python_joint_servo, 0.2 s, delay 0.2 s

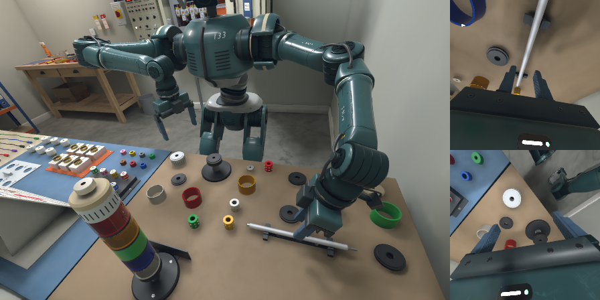R joints 102 22 -101 113 -81 80 -156, 359 -30 150, -1 1 -100, -91 42 2, 110. L joints 88 48 -107 48 -58 75 87, 567 401 66, 2 -34 -94, 100 6 0, 36. Torso joints 373. Base. Camera 856 391 500, -71 -37 -60, -37 92 -13
right.servo_j([1.782, 0.386, -1.755, 1.976, -1.417, 1.391, -2.717])
right.gripper.move(0.110)
left.servo_j([1.530, 0.835, -1.861, 0.838, -1.019, 1.316, 1.525])
left.gripper.move(0.036)
torso.move(0.373)
base.move(0.000, 0.000, 0.000)

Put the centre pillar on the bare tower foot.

left.servo_j([1.452, 0.804, -1.850, 0.788, -1.007, 1.268, 1.477])
